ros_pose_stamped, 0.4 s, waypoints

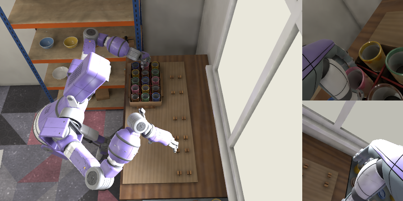R 555 -174 357, 0 0 -100, 100 0 0, 96, tips 15 -12 123, 21 106 124, 4 106 125, -13 107 122. L 341 538 82, 0 1 -100, -38 -93 -1, 44, tips 15 -17 124, 24 -76 125, 6 -77 125, -10 -43 56. Base. Camera 609 -710 1506, -10 55 -83, 99 16 -2
right_pose: {position: {x: 0.5550, y: -0.1739, z: 0.3574}, orientation: {x: -0.707, y: -0.707, z: -0.001, w: 0.000}}
right_gripper: {position: 0.0960}
right_thumb: {thumb_x: 0.0149, thumb_y: -0.0120, thumb_z: 0.1231}
right_index: {index_x: 0.0211, index_y: 0.1056, index_z: 0.1242}
right_middle: {middle_x: 0.0039, middle_y: 0.1063, middle_z: 0.1253}
right_ring: {ring_x: -0.0126, ring_y: 0.1067, ring_z: 0.1216}
left_pose: {position: {x: 0.3413, y: 0.5379, z: 0.0816}, orientation: {x: -0.981, y: 0.193, z: 0.000, w: 0.003}}
left_gripper: {position: 0.0436}
left_thumb: {thumb_x: 0.0150, thumb_y: -0.0175, thumb_z: 0.1243}
left_index: {index_x: 0.0237, index_y: -0.0755, index_z: 0.1254}
left_middle: {middle_x: 0.0059, middle_y: -0.0766, middle_z: 0.1251}
left_ring: {ring_x: -0.0098, ring_y: -0.0434, ring_z: 0.0556}
base: {forward: 0.0000, left: 0.0000, turn_left: 0.000}

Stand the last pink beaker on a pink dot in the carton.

right_pose: {position: {x: 0.5551, y: -0.1741, z: 0.3573}, orientation: {x: -0.707, y: -0.707, z: 0.000, w: 0.000}}
left_pose: {position: {x: 0.3411, y: 0.5378, z: 0.0922}, orientation: {x: -0.981, y: 0.192, z: 0.000, w: 0.003}}
left_gripper: {position: 0.0478}
left_thumb: {thumb_x: 0.0148, thumb_y: -0.0152, thumb_z: 0.1243}
left_index: {index_x: 0.0241, index_y: -0.0784, index_z: 0.1252}
left_middle: {middle_x: 0.0059, middle_y: -0.0795, middle_z: 0.1251}
left_ring: {ring_x: -0.0098, ring_y: -0.0435, ring_z: 0.0556}
base: {forward: 0.0000, left: -0.0002, turn_left: 0.000}
